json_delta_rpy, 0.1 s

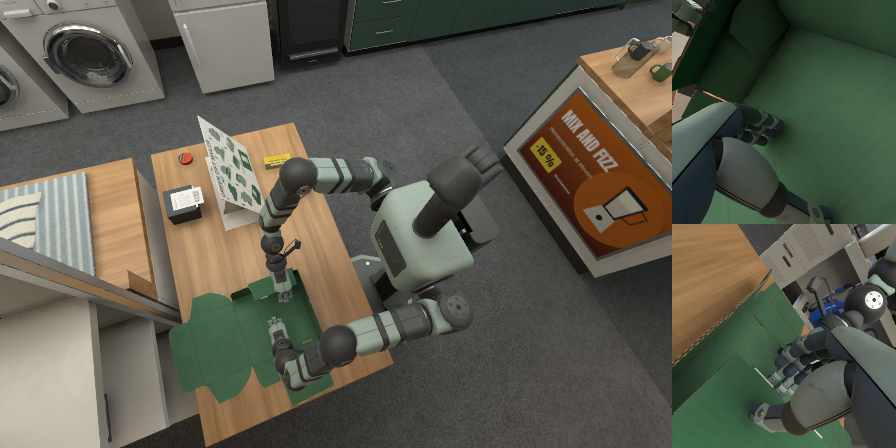R 435 -53 120, 8 7 -99, 2 100 7, 41, tips 13 14 105, 18 67 105, 3 67 105, -11 68 102. L 493 70 13, 5 -2 -100, -1 100 -2, 81, tips 12 8 103, 18 -89 104, 3 -90 105, -11 -90 102. Base. Camera 452 197 1197, -23 -35 -91, -93 36 9

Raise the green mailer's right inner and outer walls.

{"right": {"position": {"x": -0.1, "y": 5.3, "z": -9.6}, "rotation": {"roll": -1.7, "pitch": 0.0, "yaw": 0.0}, "thumb": {"thumb_x": -1.0, "thumb_y": -0.8, "thumb_z": 0.0}}}
